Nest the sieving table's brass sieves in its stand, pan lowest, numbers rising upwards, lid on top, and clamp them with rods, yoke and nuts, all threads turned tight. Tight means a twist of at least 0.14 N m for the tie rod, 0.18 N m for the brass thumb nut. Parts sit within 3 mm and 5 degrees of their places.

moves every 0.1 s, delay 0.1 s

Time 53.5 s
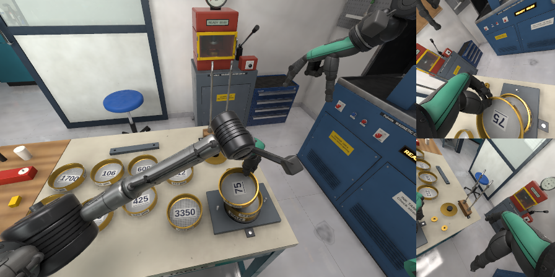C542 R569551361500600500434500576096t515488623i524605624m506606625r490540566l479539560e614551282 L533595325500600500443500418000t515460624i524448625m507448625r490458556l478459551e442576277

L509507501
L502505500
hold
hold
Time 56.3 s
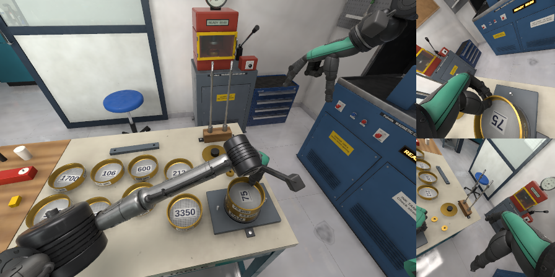C542 R569551362500600500434500576096t515488623i524605624m506606625r490540566l479539560e614551282 L538607325500600500443500418001t516462624i524446626m507446625r490458556l478459551e446578276

L486478503t500509500i500490500m500491500r500503503l500501504
L472486507t500507500m500492500r500501506l500501503
L459496511r500501504l501502503
L449502512r500500503l501502503
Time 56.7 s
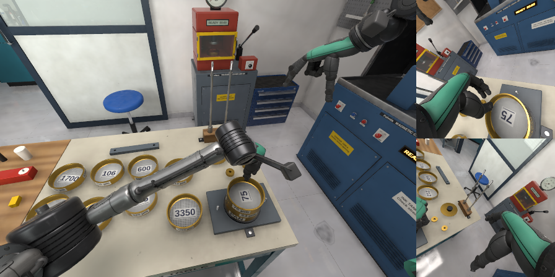C542 R569551362500600500434500576096t515488623i524605624m506606625r490540566l479539560e614551282 L532600327500600501443501418017t515469624i524437625m507437625r490460560l478460554e441577277

L445503513r500500502l501501503e457499489
L444503514r500500502e457497487
L444503514r500500502l500500502e460496485
L445503514r500500502
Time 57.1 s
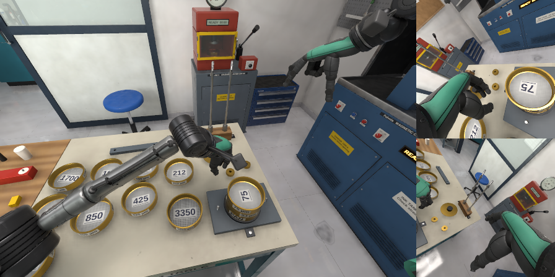C542 R569551361500600500434500576096t515488623i524605624m506606625r490540566l479539560e614551282 L509601332500600500443501418020t516471624i524436626m507436625r490460563l479461558e424577272

L445503514r500500502
L444503514501499500500l500499501
L444503514
L445504514
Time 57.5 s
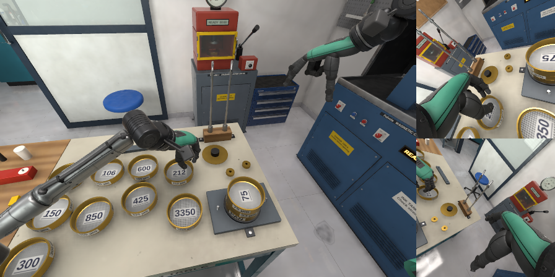C542 R569551361500600500434500576096t515488623i524605624m506606625r490540566l479539560e614551282 L486603338500600501444501417020t516471624i524436626m507436625r490460566l479461559e409575264

L445503514
L444503514
L445503514
L445503514
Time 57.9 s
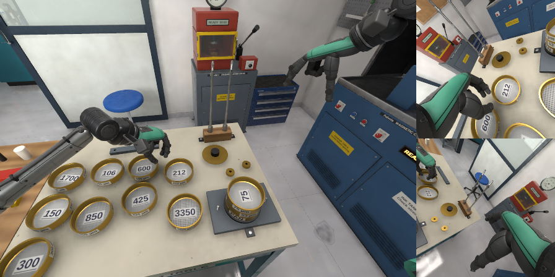C542 R569551361500600500434500576096t515488623i524605624m506606625r490540566l479539560e614551282 L462604344500600501444501417020t516471624i524436626m507436625r490460566l478461560e400571256

L445503513e486489491
L445504513
L446503514
L453504512
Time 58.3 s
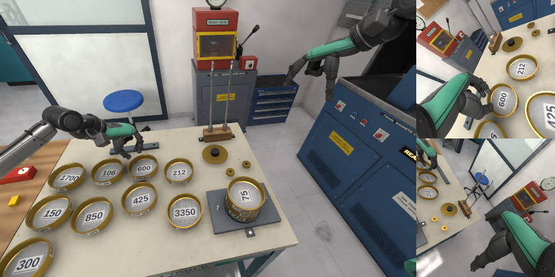C542 R569551361500600500434500576096t515488623i524605624m506606625r490540566l479539560e614551282 L435606350501600500444500417020t516471624i524436626m507436625r490460566l478461560e393567252

L463506509
L478509505
L491510502
L499507500
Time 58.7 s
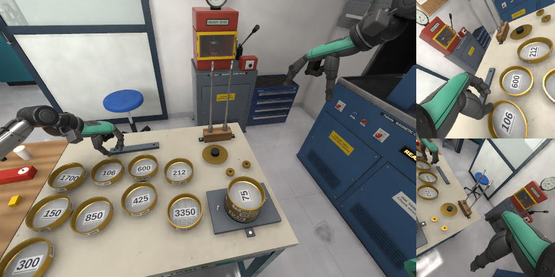C542 R569551361500600500434500576096t515488623i524605624m506606625r490540566l479539560e614551282 L422609353501600500444500417020t516471624i524436626m507436625r490460566l478461560e393566252

hold
hold
hold
hold
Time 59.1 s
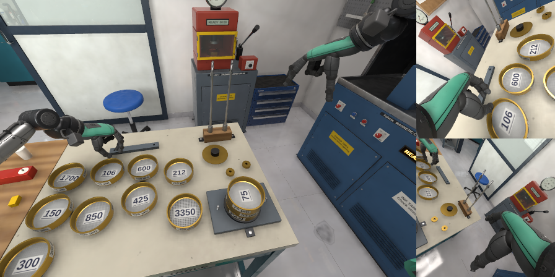C542 R569551361500600500434500576096t515488623i524605624m506606625r490540566l479539560e614551282 L422610353500600500444500417020t516471624i524436626m507436625r490460566l478461560e393567252

L501503500
L501507500
L502514500
L502519500
L502521499
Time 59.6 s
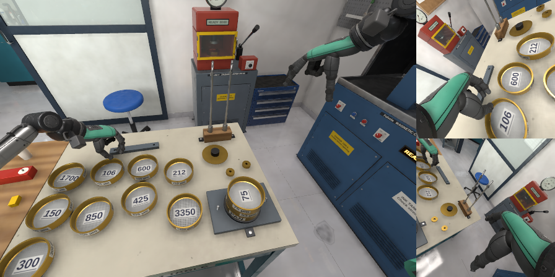C542 R569551361500600500434500576096t515488623i524605624m506606625r490540566l479539560e614551282 L423613353500600500444500417020t516471624i524436626m507436625r490460566l478461560e394568252

L501519499t499497500i500503500m500503500
L500514500i499502500m499501500
L500510500t500492498i499505499m499504499r500500498l500500498
L500505500t500499500i500502500m500501500r499500500l501500500
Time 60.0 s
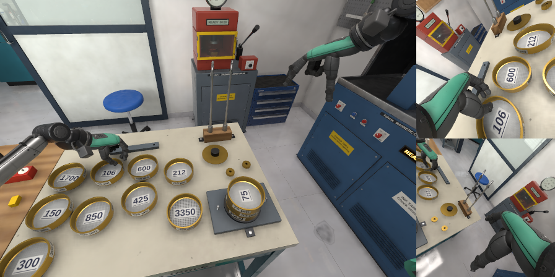C542 R569551361500600500434500576096t515488623i524605624m506606625r490540566l479539560e614551282 L423621353500600500444500417016t515469624i524437626m507437625r490460566l478461560e396570252

Lt501494498i500504499m500503499r500500499l501500499
Lt500502501i501500500m500500501r500500501l500500501
Lt500498500i500501500m500501500
Lt500502501
Lt500497500i500504500m500505500
Li500504500
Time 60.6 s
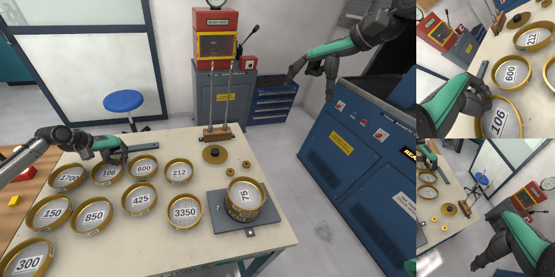C542 R569551361500600500434500576096t515488623i524605624m506606625r490540566l479539560e614551282 L423623353500600500444500417009t515464624i524441625m506440625r490460566l478461560e396571252

Lt500497500i500504500m500504500
Lt500497500i500504500m500505500
Lm500505500
Lt499500500i500501500m500502500
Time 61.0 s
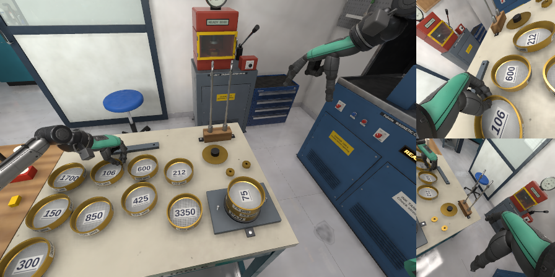C542 R569551361500600500434500576096t515488623i524605624m506606625r490540566l479539560e614551282 L423623353500600500444500417002t515462624i524445625m506445625r490460566l478461560e396571252

Lt500494498i499503499m500501498r500500499l501500499
Lt501487495i498505498m500504497r500500497l501500497
Lt502483494i498507497m499506497
Lt502485494m499506497r500500497l500500497
Li498508497m499507497r500500497
Lr500500497l501500498
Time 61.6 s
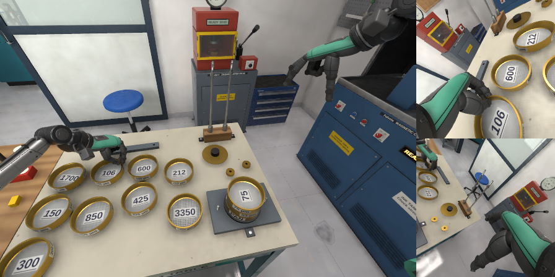C542 R569551361500600500434500576096t515488623i524605624m506606625r490540566l479539560e614551282 L423623353500600500444500417000t515460623i523446625m506447625r490460563l479461556e396571252

Lr500500497l501499498
L500498500r500499497l500499498
L500494500
L500488499r500499498l500500498
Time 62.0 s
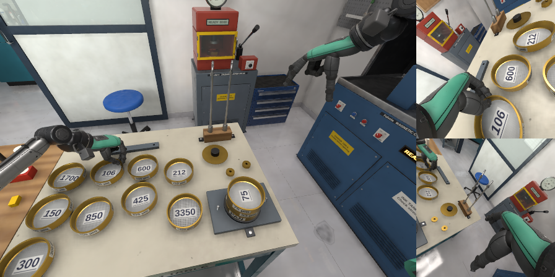C542 R569551361500600500434500576096t515488623i524605624m506606625r490540566l479539560e614551282 L423623353500600500444500417000t515460623i523447625m505447625r490460559l479460554e396571252

L501478499
L503469499
L513463496m500505497r499499499l500499499
L525463493e494489501
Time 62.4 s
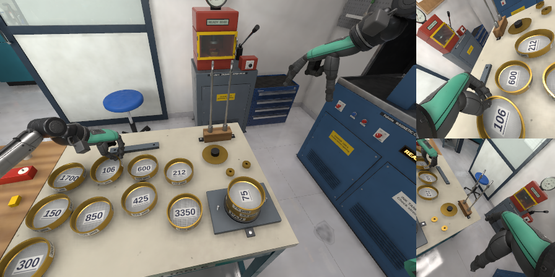C542 R569551361500600500434500576096t515488623i524605624m506606625r490540566l479539560e614551282 L424614353500600500444501417000t515461624i523447625m505448625r491459557l479460552e394569252

L539472490
L548484488t502484494r500498499
L553491487
L553492486
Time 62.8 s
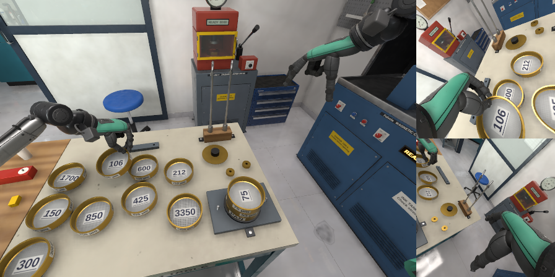C542 R569551361500600500434500576096t515488623i524605624m506606625r490540566l479539560e614551282 L438603349500600501444501417000t515461624i523447625m506448624r490458556l478459551e394566253

L552492486
L553492486
L553492487
L553492487499501500500
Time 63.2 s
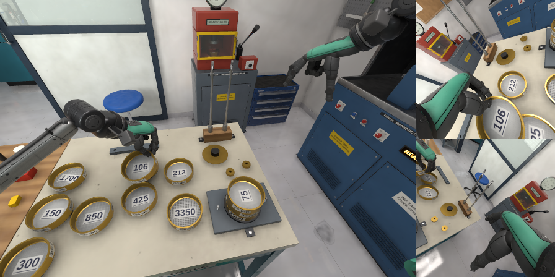C542 R569551361500600500434500576096t515488623i524605624m506606625r490540566l479539560e614551282 L464599343500600501444501417000t515461624i523447625m506448624r490457556l478459551e400570259

L552491487
L552492486
L552492486
L552492486
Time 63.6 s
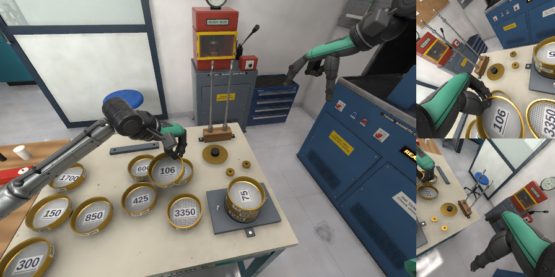C542 R569551361500600500434500576096t515488623i524605624m506606625r490540566l479539560e614551282 L486596338500600500444500417000t515461624i523447625m506448624r490457556l478459551e411572267

L553491486e531499520
L553492486
L552492487
L552493486
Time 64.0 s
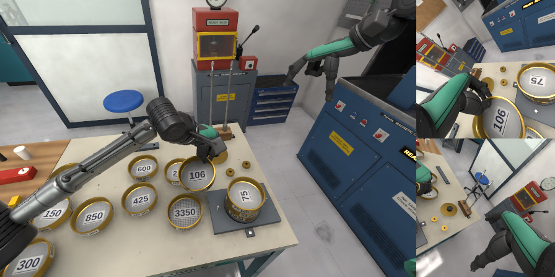C542 R569551362500600500434500576096t515488623i524605624m506606625r490540566l479539560e614551282 L506593333500600500444501417000t515461624i523447625m506448624r490457556l478459551e421572274

L552491487
L550492487t501484494m500504499
L543493488
L535495490
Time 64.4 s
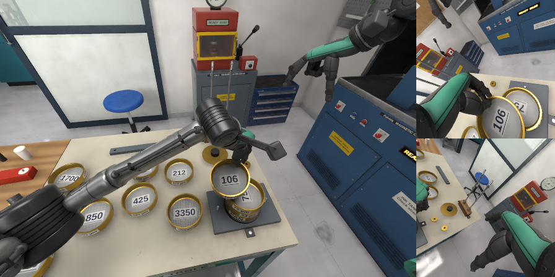C542 R569551361500600500434500576096t515488623i524605624m506606625r490540566l479539560e614551282 L527590328500600500444500417000t515461624i523447625m506448624r490457556l478459551e438571280

L521501494e515494505
L509506498e503494504
L501505500
hold
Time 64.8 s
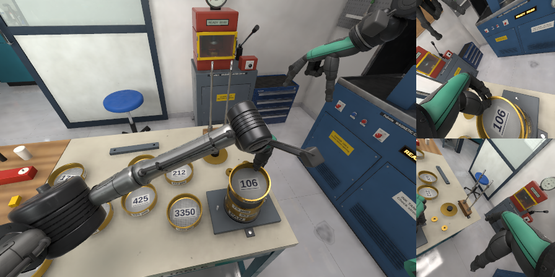C542 R569551361500600500434500576096t515488623i524605624m506606625r490540566l479539560e614551282 L538591325500600501444501417000t515461624i523447625m506447625r490457556l478459551e446569282

L500500499
hold
hold
hold
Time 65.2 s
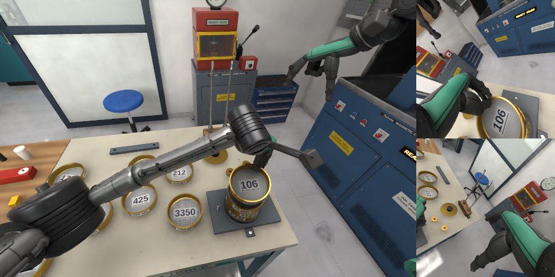C542 R569551361500600500434500576096t515488623i524605624m506606625r490540566l479539560e614551282 L538591325500600501444501417000t515461624i523447625m506447625r490457556l478459551e445569282

L499503500
L499506500
L499508499
L499508499
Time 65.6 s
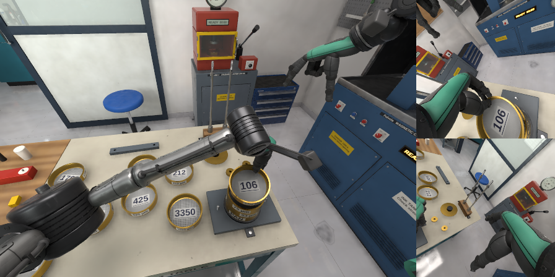C542 R569551361500600500434500576096t515488623i524605624m506606625r490540566l479539560e614551282 L538593325501600501444501417000t515461624i523447625m506447625r490457556l478459551e445569282

L499509500
L499509500
L499510499
L499510498
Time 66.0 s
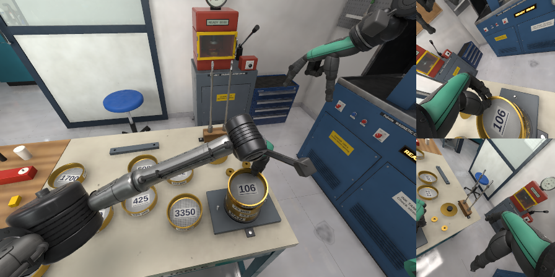C542 R569551361500600500434500576096t515488623i524605624m506606625r490540566l479539560e614551282 L537596325500600501444501417000t515461624i523447625m506447625r490457556l478459551e444571281

L499509498
L500508499i499508497m500506497
L501507501
L501507502
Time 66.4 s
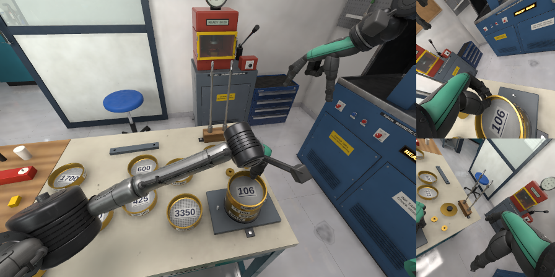C542 R569551361500600500434500576096t515488623i524605624m506606625r490540566l479539560e614551282 L537600325501600501444501417000t515459623i523446626m506447625r490457556l478459551e444573279

L501504502
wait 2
Lt501489496i498506497m499505497
L500499500t500496499i499502499m500502499
Lt500501500i500499500m500499500
L500498500t500501500i500499500m500499500
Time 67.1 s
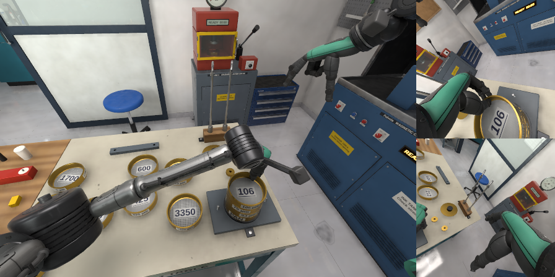C542 R569551361500600500434500576096t515488623i524605624m506606625r490540566l479539560e614551282 L538602326500600501444501417000t515460624i524446625m507446625r490457556l478459551e444573279

L500494500t500501500i500498500m500498500
L499488500t500502500i500498500m500497500
L494481499t500506500i500493500m500493500r500501501l500501501
L487478499t500509500i500492500m500492500r500501502l501502503
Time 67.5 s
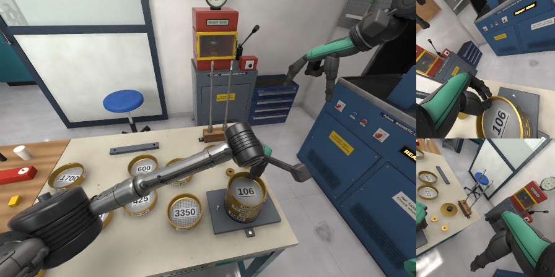C542 R569551361500600500434500576096t515488623i524605624m506606625r490540566l479539560e614551282 L537600326500600501444501417003t515462624i524444625m507444625r490457556l478459551e444572280

L471484498t500506500r500502506l501502505
L456494498m500497500r500501504e461500493
L446502497r500503504e452502487
L444505497r500502503l500500502
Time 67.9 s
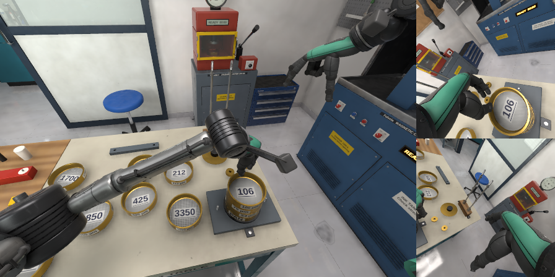C542 R569551361500600500434500576096t515488623i524605624m506606625r490540566l479539560e614551282 L523594325501600501444501417019t515470624i524436625m507436625r490459561l479461556e429572277

L444507497t500501500r500501503
L444507497l500500502
L444507497r500500502l500500502
L444507497r500499502
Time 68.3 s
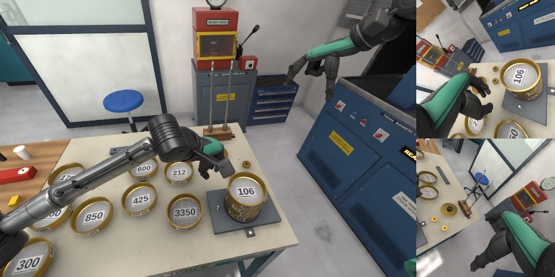C542 R569551361500600500434500576096t515488623i524605624m506606625r490540566l479539560e614551282 L503596323501600501444501417020t515470624i524436625m507436625r490461564l479461558e414573269

L444507497
L444507497e461486465
L444507497
L444506497
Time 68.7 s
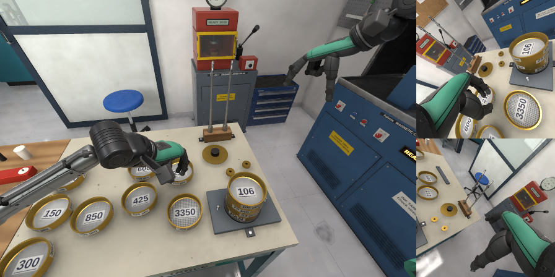C542 R569551361500600500434500576096t515488623i524605624m506606625r490540566l479539560e614551282 L479599322501600500443501418020t515471624i524436625m507436625r490460566l478461559e397570254

L444507497
L445507498
L445507498
L444506498501499500500
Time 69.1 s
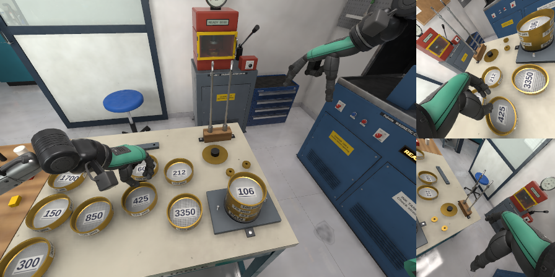C542 R569551361500600500434500576096t515488623i524605624m506606625r490540566l479539560e614551282 L452602320501600500443500418020t515471624i524436625m507436625r490460566l478461559e383559235

L444506497
L444507497
L444507497
L444507498
